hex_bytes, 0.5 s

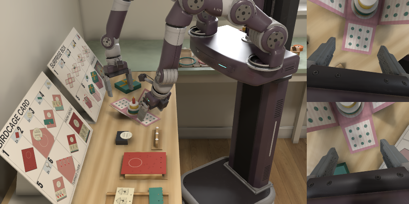R -166 736 1309, 15 97 -22, -83 0 -56, 94. L -32 743 1139, -29 90 32, 74 0 67, 94. Base. Camera 1592, -2 52 85, 100 3 0

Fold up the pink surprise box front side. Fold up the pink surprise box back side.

7D78A38538667E86AA00080080080080080080000C800800800
